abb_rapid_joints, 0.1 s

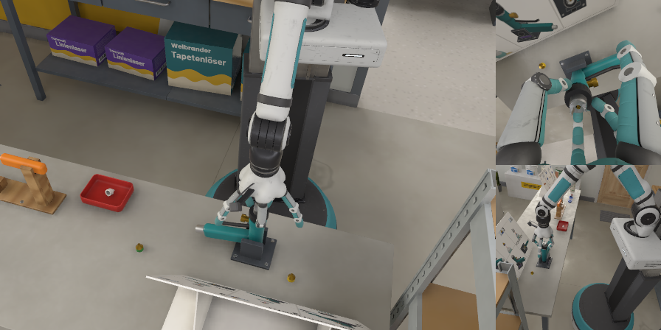R joints 12 39 108 0 33 167, 555 -101 967, 0 0 -100, -100 -3 0, 47, tips 0 -31 146, 90 -29 145, 19 25 146, -19 25 147, -90 -29 145. Torso joints 820. Base. Camera 1163 -165 1779, -68 3 -73, -1 100 6
MoveAbsJ [11.7,38.8,108.3,0.2,33.0,166.6], vmax, fine, tool0;
g_MoveTo 46.5;
Set_thumb [0.0,-31.2,146.0];
Set_index [90.0,-29.0,145.2];
Set_middle [18.6,25.1,146.1];
Set_ring [-19.0,24.9,146.9];
Set_little [-90.1,-29.3,144.8];
Set_torso [819.8];
Set_base [0.0,0.0,0.0];

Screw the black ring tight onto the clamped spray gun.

MoveAbsJ [11.7,38.8,108.3,0.2,32.9,166.6], vmax, fine, tool0;
g_MoveTo 55.2;
Set_thumb [0.0,-36.0,145.8];
Set_index [102.4,-32.9,137.4];
Set_middle [20.7,28.5,146.1];
Set_ring [-21.0,28.9,145.9];
Set_little [-102.6,-33.2,137.0];
